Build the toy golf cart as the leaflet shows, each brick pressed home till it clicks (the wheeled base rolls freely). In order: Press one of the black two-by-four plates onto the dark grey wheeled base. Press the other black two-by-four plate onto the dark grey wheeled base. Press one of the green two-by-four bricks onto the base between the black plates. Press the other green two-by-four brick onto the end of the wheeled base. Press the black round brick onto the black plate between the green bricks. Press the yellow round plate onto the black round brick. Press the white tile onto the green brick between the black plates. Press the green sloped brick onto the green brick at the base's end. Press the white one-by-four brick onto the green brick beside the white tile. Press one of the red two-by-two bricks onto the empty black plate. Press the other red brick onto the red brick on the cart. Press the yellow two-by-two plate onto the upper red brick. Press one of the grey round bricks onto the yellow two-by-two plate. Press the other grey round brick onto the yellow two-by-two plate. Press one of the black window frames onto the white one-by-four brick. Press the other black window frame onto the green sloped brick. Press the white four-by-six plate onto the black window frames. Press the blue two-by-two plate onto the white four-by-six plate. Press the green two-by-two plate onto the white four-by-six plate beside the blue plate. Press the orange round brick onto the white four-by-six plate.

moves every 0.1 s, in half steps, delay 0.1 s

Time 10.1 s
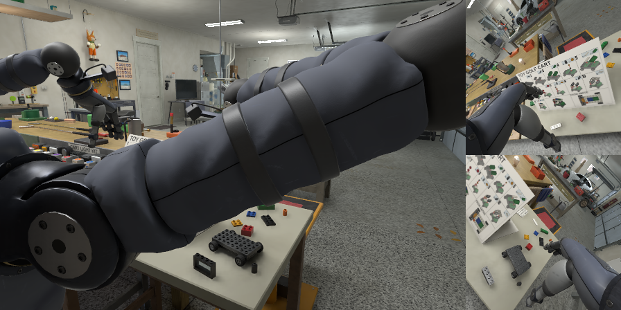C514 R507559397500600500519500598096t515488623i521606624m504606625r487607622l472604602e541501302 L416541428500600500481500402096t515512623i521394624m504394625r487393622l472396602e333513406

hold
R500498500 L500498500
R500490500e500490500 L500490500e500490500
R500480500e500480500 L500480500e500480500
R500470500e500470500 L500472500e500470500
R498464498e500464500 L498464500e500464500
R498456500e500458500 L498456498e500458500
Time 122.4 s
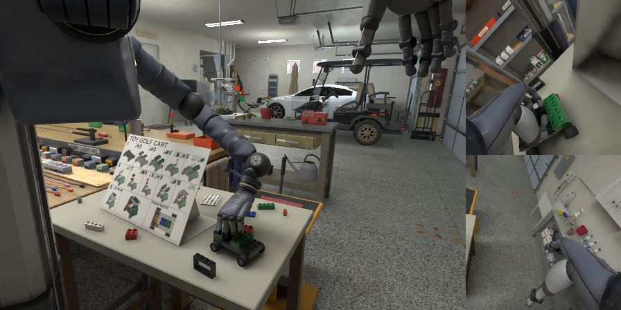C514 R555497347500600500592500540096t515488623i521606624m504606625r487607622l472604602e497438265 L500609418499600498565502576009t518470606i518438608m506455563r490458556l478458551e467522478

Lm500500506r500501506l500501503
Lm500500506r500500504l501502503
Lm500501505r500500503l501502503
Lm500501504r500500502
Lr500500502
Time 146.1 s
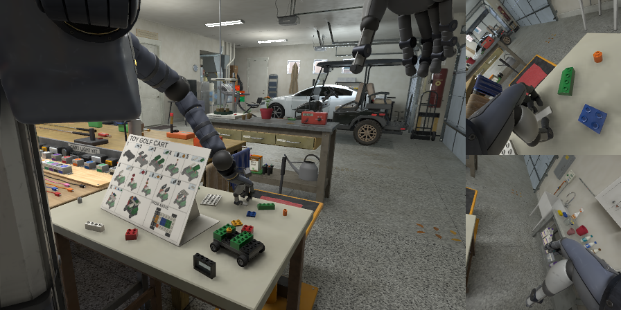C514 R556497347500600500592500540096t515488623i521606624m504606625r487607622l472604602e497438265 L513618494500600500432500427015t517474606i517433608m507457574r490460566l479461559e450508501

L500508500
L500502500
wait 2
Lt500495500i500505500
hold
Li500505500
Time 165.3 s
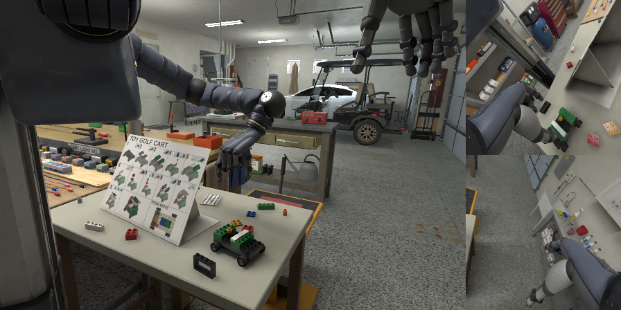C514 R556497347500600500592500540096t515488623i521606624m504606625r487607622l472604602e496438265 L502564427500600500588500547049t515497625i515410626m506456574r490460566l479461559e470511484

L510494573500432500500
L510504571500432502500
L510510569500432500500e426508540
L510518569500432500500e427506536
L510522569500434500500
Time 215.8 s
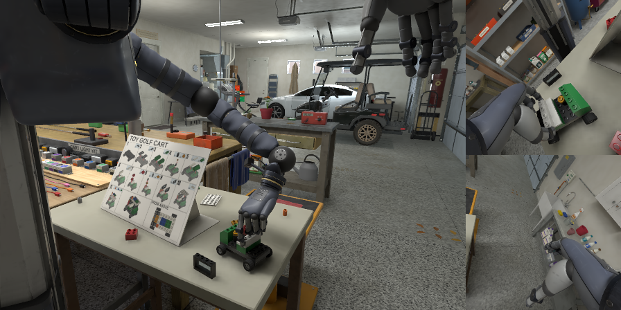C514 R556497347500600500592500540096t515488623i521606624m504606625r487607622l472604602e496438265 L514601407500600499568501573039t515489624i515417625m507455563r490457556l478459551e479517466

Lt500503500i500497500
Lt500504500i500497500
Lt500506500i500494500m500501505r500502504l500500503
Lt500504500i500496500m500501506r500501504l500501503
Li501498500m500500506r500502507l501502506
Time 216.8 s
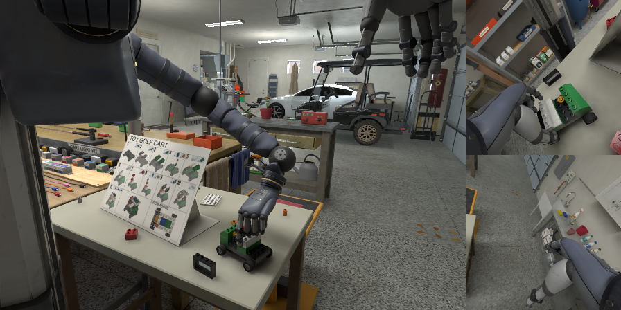C514 R556497347500600500592500540096t515488623i521606624m504606625r487607622l472604602e496438265 L514601407500600499568501573049t515497624i515409625m507457574r490460565l478461559e479517466

Lm500500501r500500501l500500501
L498492500
L496482501
L487464502501500496500
L471448501501500494500
L442434506501498494500e480460570
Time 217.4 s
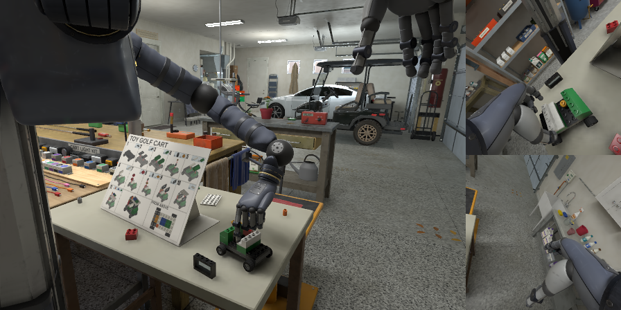C514 R556497347500600500592500540096t515488623i521606624m504606625r487607622l472604602e496438265 L512595407502600500568499573049t515497624i515409625m507457574r490460566l478461560e479515469

L415426509499496496500e465456583
L398430515496492497500e448464586
L389442517494488501500e435472584
L385456520491484505500e423480578
L380468522491480506500e410486574
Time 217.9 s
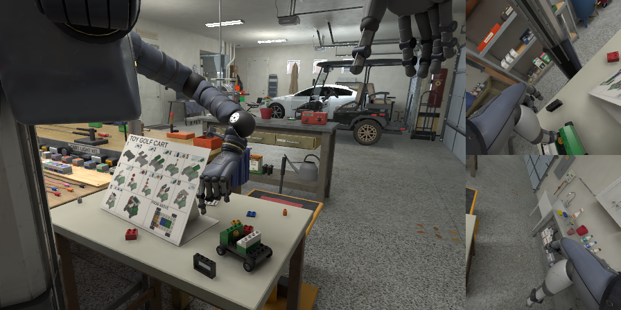C514 R555497347500600500592500540096t515488623i521606624m504606625r487607622l472604602e496438265 L490579410505600498564498577049t515497624i515409625m507457574r490460566l478461560e467505491

L379484528488474508500e393492568
L379498532488472508500
L382518536490468508500
L390536540490462508500
L397556543495458507500
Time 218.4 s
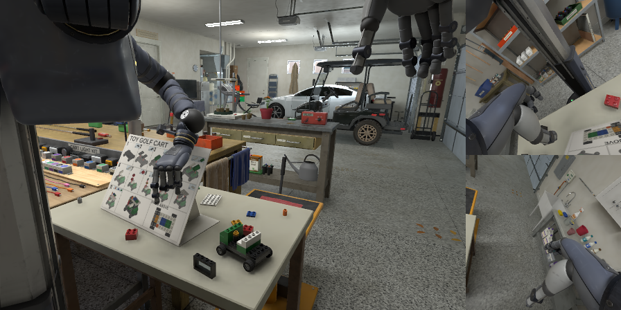C514 R556497347500600500592500540096t515488623i521606624m504606625r487607622l472604602e496438265 L455578419500599489539511592049t515497624i515409625m507457574r490460566l478461560e436503508

L405570544501456504500
L415580542508454503500
L424586537512454502500
L438576530514462502500
L454562520514470502500
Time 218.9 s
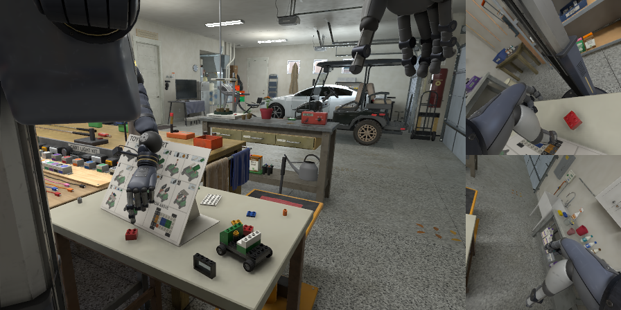C514 R555497347500600500592500540096t515488623i521606624m504606625r487607622l472604602e496438265 L431598430501600493497507600049t515497624i515409625m507457574r490460566l478461560e405501511

L472544511510480502500
L483530505506490501500
L493516503504496499500
hold
hold
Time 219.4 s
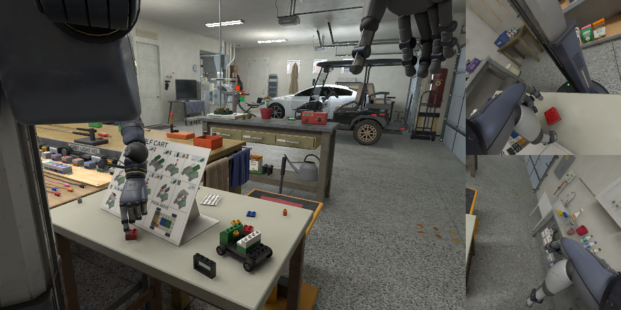C514 R555497347500600500592500540096t515488623i521606624m504606625r487607622l472604602e496438265 L425607433500600500484500599049t515497624i515409625m507457574r490460566l478461560e399504509

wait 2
Lt500496500i500505500
L502500500500498502500t500488500i500513500
Li500513500
Lt501500500i500501500
Lt501494499i501507499m500500499r500500499l501500499
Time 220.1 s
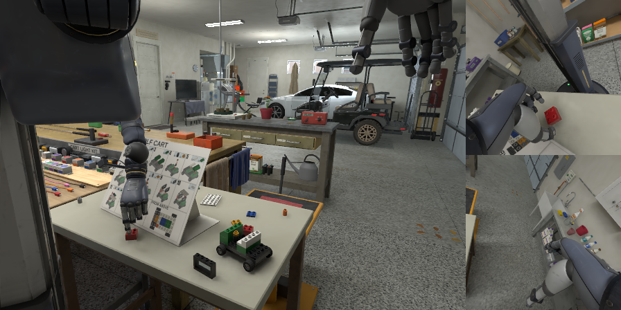C514 R555497347500600500592500540096t515488623i521606624m504606625r487607622l472604602e496438265 L425607433500600500483500599034t515487624i515421625m507457574r490460566l478461560e399504509

Lt500499500i500503500m500499500r500500501l501500500
Lt500496500r500500501
L500502498t500495500i500504500r499500500
L500506500t501486498i501514498m500500497r500500497l500500498
L500512500t500499500i500499500m500501500r500501500l500501500
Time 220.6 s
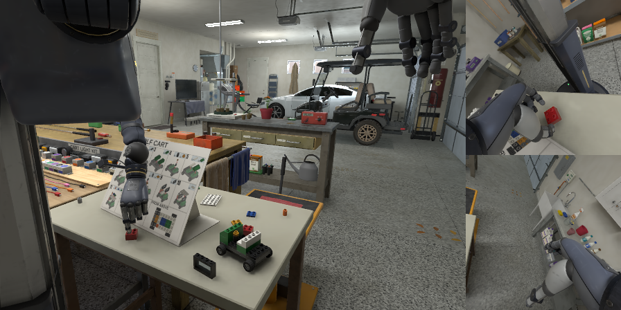C514 R555497347500600500592500540096t515488623i521606624m504606625r487607622l472604602e496438265 L425607433500600500483500599028t515483624i515425625m507456574r490460566l479461560e399505509

L500518500r500500501l500500501
L500522500l500500501
L500522500
L498518500m500499500
L498510500t500501500
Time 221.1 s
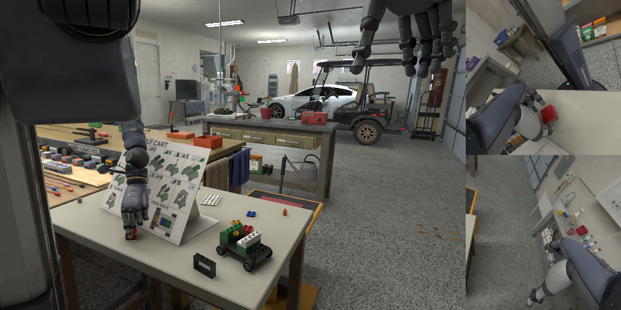C514 R555497347500600500592500540096t515488623i521606624m504606625r487607622l472604602e496438265 L425611433500600500483500599026t515482624i515424625m507457574r490460566l479461560e401508508

L500504500
hold
hold
Lt500496500i500504500
Lt500495500
Lt500495500i500504500
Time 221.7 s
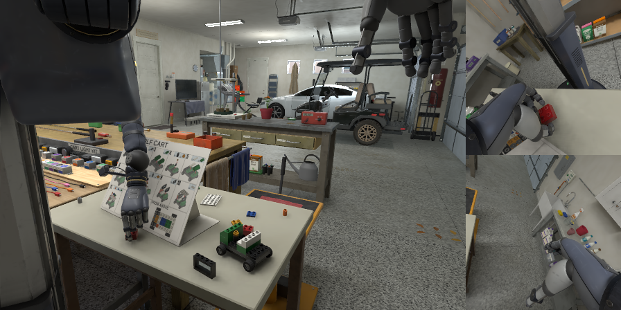C514 R555497347500600500592500540096t515488623i521606624m504606625r487607622l472604602e496438265 L425614433500600500483500599028t515483624i515424625m507456574r490460566l479461560e401509507

Lt500496500i500504500
Lt500496500i500504500
Lt500496500i500504500
Lt500496500i500504500
Lt500496499i500504499
Lt501487496i502514496m500500497r500500497l500500498
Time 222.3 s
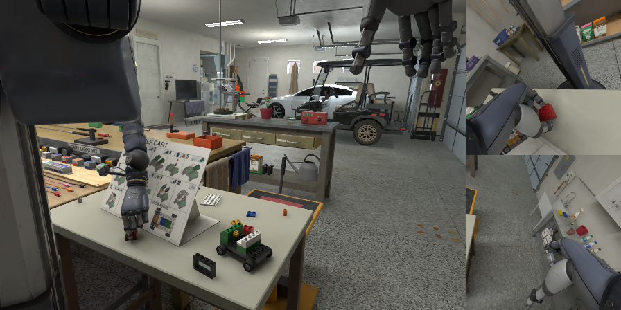C514 R555497347500600500592500540096t515488623i521606624m504606625r487607622l472604602e496438265 L425613433500600500483500599016t515475625i515431626m507456574r490460566l479461560e401509507

Lt502478493i503522493l501500497
Lt502476492i503524492m500500497r500500497
Lt502476492m500500497r500500497l501499497
Li504524492m500500497r500500497
Lm500500497r500500497l500500498
Lm500500497r500499497l500500498
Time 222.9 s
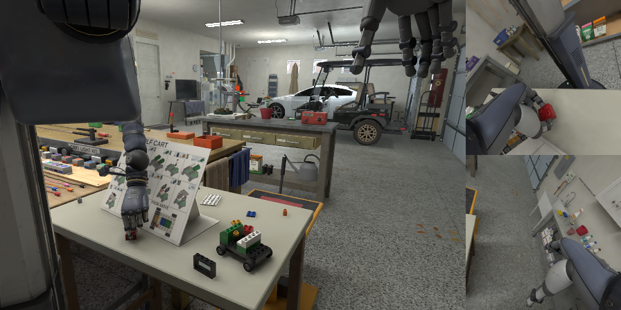C514 R555497347500600500592500540096t515488623i521606624m504606625r487607622l472604602e496438265 L425613433500600500483500599014t515473624i515433625m507456569r490460561l479460555e401509507

L500498500
L500492500m500500497r500499497l500499498
L502484498500502500500
L511470496500506500500m500500497r500499498l500499498
L523454494502510502500
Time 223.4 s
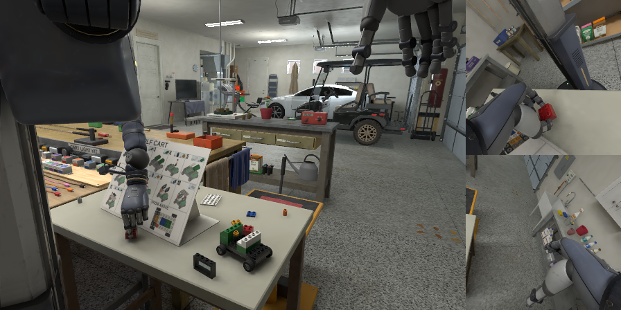C514 R555497347500600500592500540096t515488623i521606624m504606625r487607622l472604602e496438265 L425612432500600500483500599014t515473624i515433625m507456565r490459557l478459552e401508508

L551434485505520505500
L579418475509532508500t501476492m500499499r499498499
L595416470511542508500
L601422467511546506500e631518493
L604430465511548504500
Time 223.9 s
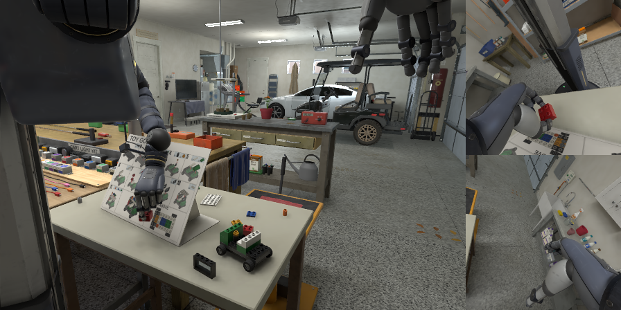C514 R555497347500600500592500540096t515488623i521606624m504606625r487607622l472604602e496438265 L441593428496600506507494600014t515473624i515433625m507455562r490457556l478459551e414507510

L606436466511550504500
L608448464506554501500
L610466462500554500500
L612498463494542499500
L614526465488530500500
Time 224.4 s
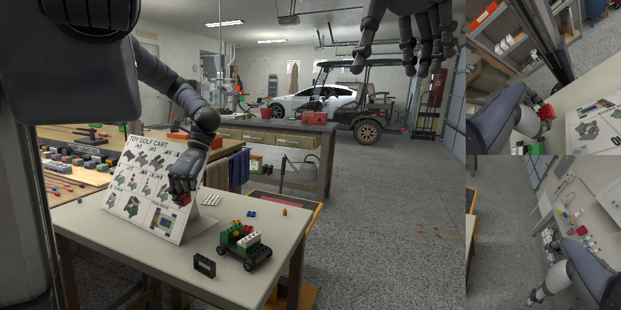C514 R556497347500600500592500540096t515488623i521606624m504606625r487607622l472604602e496438265 L471578419500599514553488584014t514473624i515433625m507455562r490457556l478459551e454508499

L613542467486518502500
L613546467487512502500
L615546467490508500500
L611542467492506501500e557518408
L590534473496502501500
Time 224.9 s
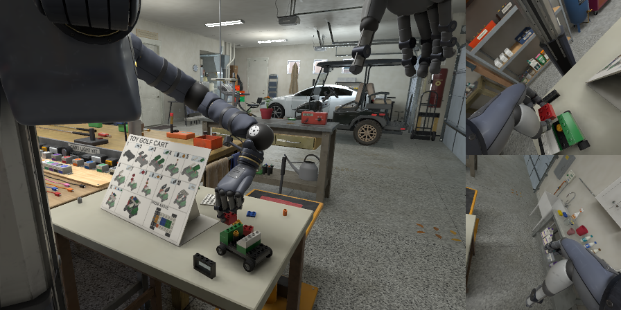C514 R555497347500600500592500540096t515488623i521606624m504606625r487607622l472604602e496438265 L502588409500600503568498573014t514473624i515433625m507455562r490457556l478459551e473515478

L566524481498500500500
L541516489498500500500
L523508496
L512504500
L506504501
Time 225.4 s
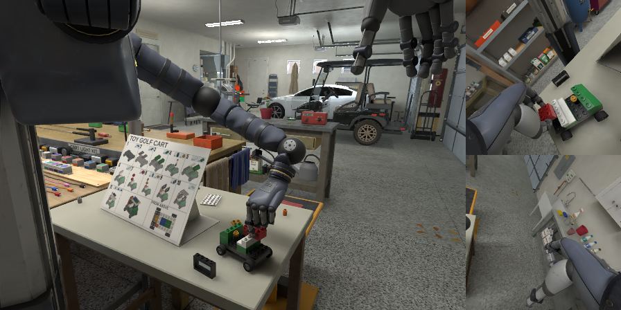C514 R556497347500600500592500540096t515488623i521606624m504606625r487607622l472604602e496438265 L519594403498600499569502572014t514473624i515433625m507455562r490457556l478459551e481517462

hold
hold
L500500500
hold
hold
L500500502500498498500
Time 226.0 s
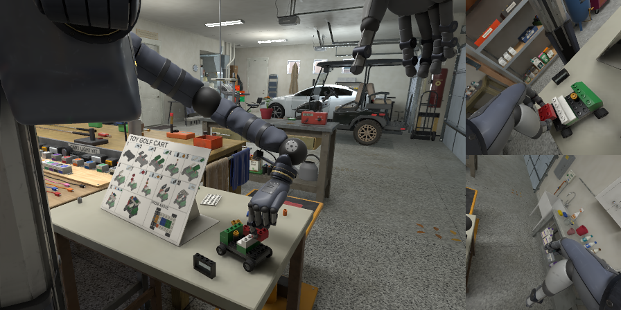C514 R556497347500600500592500540096t515488623i521606624m504606625r487607622l472604602e496438265 L520595403499600500569501572014t514473624i515433625m507455562r490457556l478459551e481518461

L498502500500494498500
L498510500
L498520500
L500522500
L500520500
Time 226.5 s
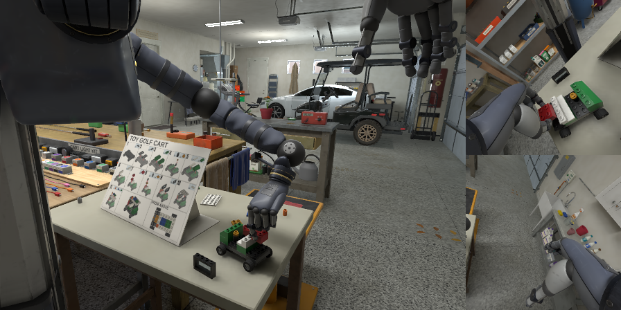C514 R555497347500600500592500540096t515488623i521606624m504606625r487607622l472604602e496438265 L519597403500600500567500574014t514473624i515433625m507455562r490457556l478459551e480519461

L500518500
L500514500
L498510500
L498508500
hold
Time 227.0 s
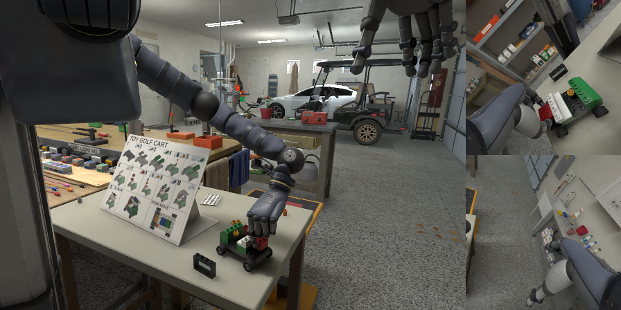C514 R556497347500600500592500540096t515488623i521606624m504606625r487607622l472604602e496438265 L519601403500600500567501574014t514473624i515433625m507455562r490457556l478459551e480521458

hold
hold
L500502502
L498504502502500498500
L496506501
L498504500
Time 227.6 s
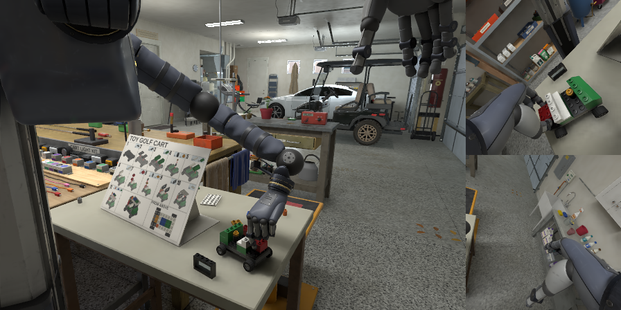C514 R556497347500600500592500540096t515488623i521606624m504606625r487607622l472604602e496438265 L519603404500600501567499574014t514473624i515433625m507455562r490457556l478459551e480521458

L498506498
L498508498
L500510500
L498514502
L498518502
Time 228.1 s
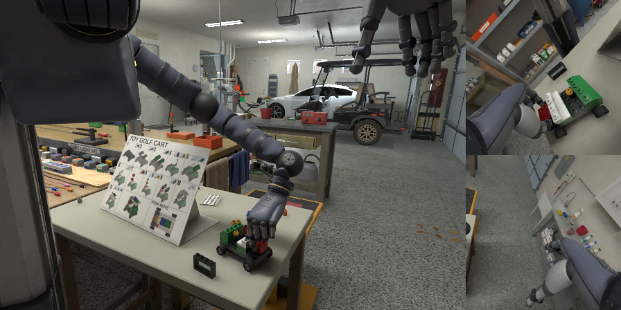C514 R555497347500600500592500540096t515488623i521606624m504606625r487607622l472604602e496438265 L519603403500600500567499574015t514473624i515433625m507455562r490457556l478459551e480522457

L495522503
L500500502500500500500
hold
hold
hold
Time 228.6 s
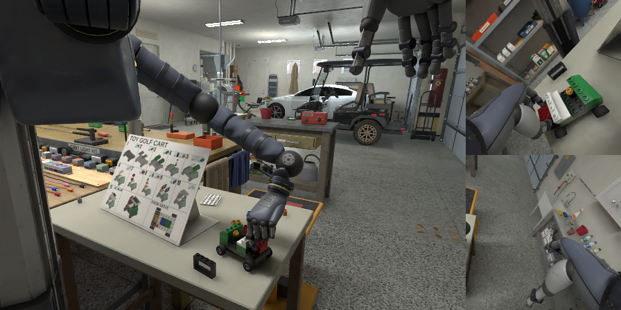C514 R556497347500600500592500540096t515488623i521606624m504606625r487607622l472604602e496438265 L519604403500600500567500574015t514474624i515433625m507455562r490457556l478459551e479522458

hold
hold
L498498502
L498496502
hold
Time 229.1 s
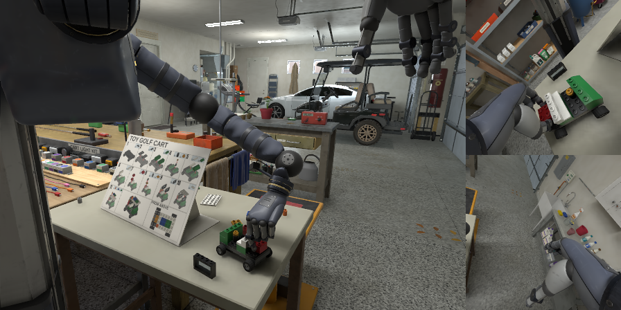C514 R555497347500600500592500540096t515488623i521606624m504606625r487607622l472604602e496438265 L519603403500600500567500574015t514474624i515433625m507455562r490457556l478459551e479522458

hold
L500498500
hold
hold
L500498500
L500494500
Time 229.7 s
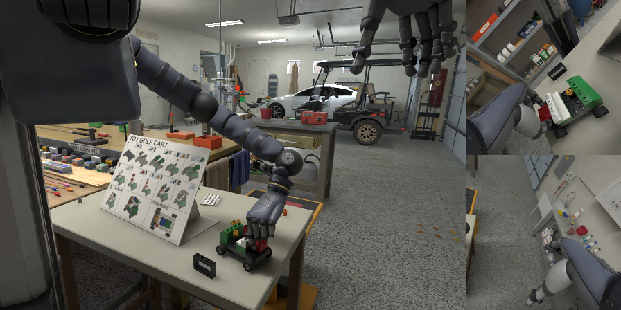C514 R556497347500600500592500540096t515488623i521606624m504606625r487607622l472604602e496438265 L519603403500600500567500574015t514474624i515433625m507455562r490457556l478459551e479522458

L500494500
L500496500
L498498500500498502500
hold
hold
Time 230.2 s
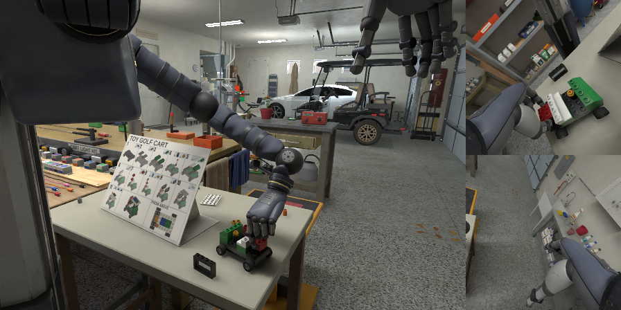C514 R555497347500600500592500540096t515488623i521606624m504606625r487607622l472604602e496438265 L519602403500600500566500575015t514474624i515433625m507455562r490457556l478459551e479521459

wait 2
L500500500
L502498500
L502500498
L502502498
L498504500
L496506501
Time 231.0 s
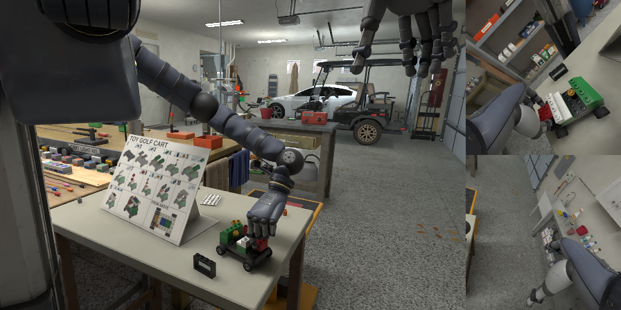C514 R556497347500600500592500540096t515488623i521606624m504606625r487607622l472604602e496438265 L519602403500600500566500575015t514474624i515433625m507455562r490457556l478459551e480522458

L495506503
L498506502
L500506500
L500506498
L500508500
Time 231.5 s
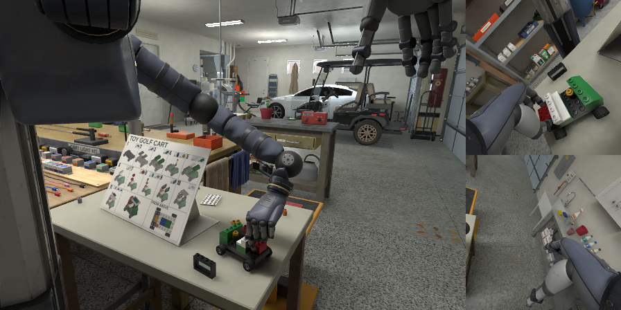C514 R555497347500600500592500540096t515488623i521606624m504606625r487607622l472604602e496438265 L519604403500600500566500575015t514474624i515433625m507455562r490457556l478459551e479522458

L498512500
L496516501
L496520501
L496520501500500500500
L500500502
